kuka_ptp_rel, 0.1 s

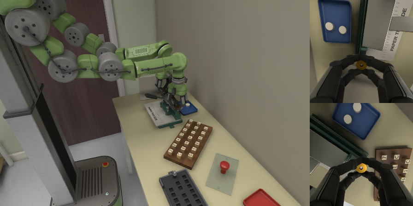R joints -4 22 45 24 144 110 -165, 620 -159 899, 0 0 -100, 69 -72 0, 0, tips 19 -3 142, 18 6 145, -18 6 145, -18 -6 145. L joints -18 36 6 57 137 124 167, 601 28 899, 0 0 -100, -98 -21 0, 0, tips 19 4 143, 18 -6 144, -18 -4 143, -18 5 144. Torso joints 788. Base. Camera 324 -962 1514, 18 81 -57, 97 -24 -4

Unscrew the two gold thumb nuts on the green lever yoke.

R: PTP_REL {A1 0.02, A2 0.44, A3 -0.45, A4 -0.12, A5 -0.03, A6 -0.06, A7 0.79}
R: GRIP(22.6)
R: SET_thumb({thumb_x 0.8, thumb_y -2.1, thumb_z 0.6})
R: SET_index({index_x 0.0, index_y 1.4, index_z -0.5})
L: PTP_REL {A1 0.04, A2 -0.05, A3 0.12, A4 -0.12, A5 -0.04, A6 0.05, A7 -1.56}
L: GRIP(23.0)
L: SET_thumb({thumb_x -0.4, thumb_y 2.2, thumb_z 0.7})
L: SET_index({index_x 0.0, index_y -2.0, index_z 0.3})
L: SET_middle({middle_x 0.0, middle_y -3.6, middle_z 0.6})
L: SET_ring({ring_x 0.0, ring_y 3.1, ring_z 0.5})
